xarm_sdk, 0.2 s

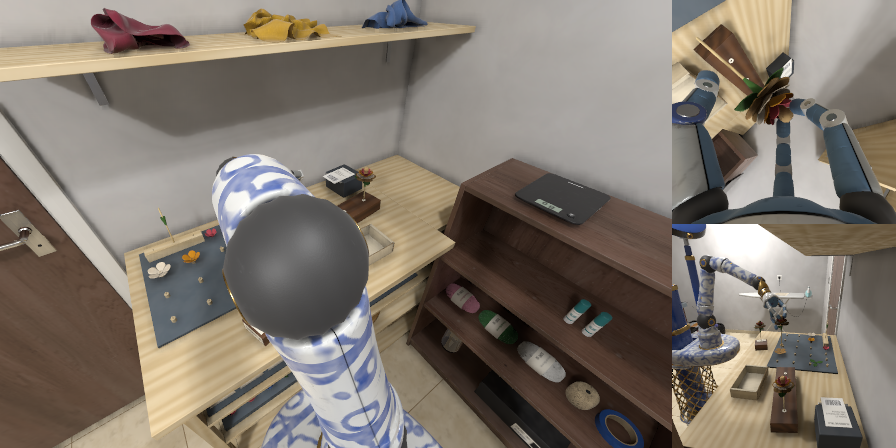R 561 -189 1129, 54 -65 -53, 34 -41 85, 61, tips 0 -83 146, 14 8 149, -14 7 148. Base. Camera 7 98 1504, 60 -48 -65, -62 -78 0
arm.set_servo_cartesian([561.2, -189.1, 1128.5, 122.2, -0.1, 39.8])
arm.set_gripper_position(363)
arm.move_thumb(0.0, -82.9, 145.6)
arm.move_index(14.3, 7.8, 149.3)
arm.move_middle(-14.1, 7.1, 148.3)
base.move(0.0, 0.0, 0.0)

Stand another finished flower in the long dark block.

arm.set_servo_cartesian([560.9, -188.5, 1128.7, 122.1, -0.1, 39.8])
arm.set_gripper_position(276)
arm.move_thumb(0.0, -82.5, 145.5)
arm.move_index(10.5, 7.1, 148.2)
arm.move_middle(-10.4, 6.6, 147.0)
base.move(-0.3, -6.8, 0.4)
